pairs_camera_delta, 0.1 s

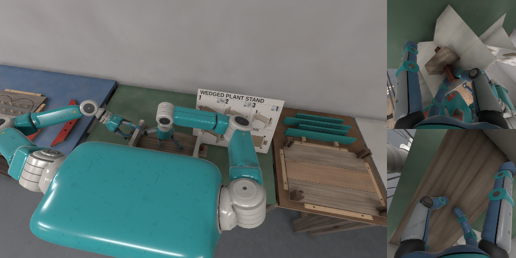R -143 55 863, -17 53 83, 41 -73 55, 18, tips 0 -17 123, 95 0 110, 0 15 122, -95 0 110. L -294 21 868, 72 53 46, 21 -79 58, 7, tips 0 14 123, 81 0 120, 0 -6 123, -78 0 120. Base. Camera 878, 2 -57 -82

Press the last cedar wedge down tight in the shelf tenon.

R: position x=+0 y=+10 z=+12 rotation rx=-0.7 ry=+0.3 rz=-0.2 grip=+13 thumb thumb_x=+0 thumb_y=-2 thumb_z=+2 index index_x=+2 index_y=+0 index_z=-2 middle middle_x=+0 middle_y=+10 middle_z=+5 ring ring_x=-1 ring_y=+0 ring_z=-1 | L: position x=+0 y=-1 z=+0 rotation rx=-0.1 ry=+0.0 rz=+0.0 grip=-7 thumb thumb_x=+0 thumb_y=-11 thumb_z=-6 index index_x=+0 index_y=+0 index_z=+0 middle middle_x=+0 middle_y=+16 middle_z=-11 ring ring_x=+2 ring_y=+0 ring_z=+1 | base forward=+0 left=+0 turn_left=+0.0
